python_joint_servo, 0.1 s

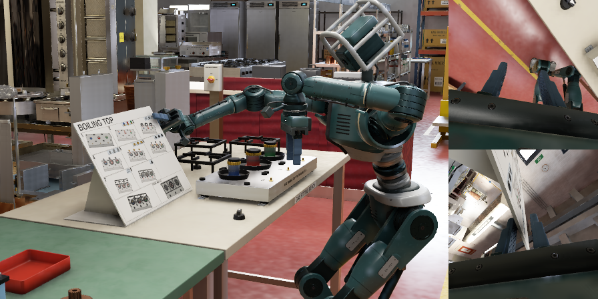R joints 94 27 -120 51 65 45 76, 740 -126 1065, 62 75 24, -74 46 50, 24. L joints 142 71 -126 110 -71 98 35, 384 362 1012, -1 0 -100, 0 -100 0, 53. Torso joints 315. Base. Camera 880 2046 1362, -17 -97 -18, -98 18 0
right.servo_j([1.648, 0.477, -2.087, 0.883, 1.136, 0.779, 1.321])
right.gripper.move(0.024)
left.servo_j([2.474, 1.237, -2.204, 1.916, -1.238, 1.706, 0.614])
left.gripper.move(0.053)
torso.move(0.315)
base.move(0.000, 0.000, 0.000)

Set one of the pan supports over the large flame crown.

right.servo_j([1.644, 0.476, -2.086, 0.880, 1.136, 0.782, 1.320])
right.gripper.move(0.031)
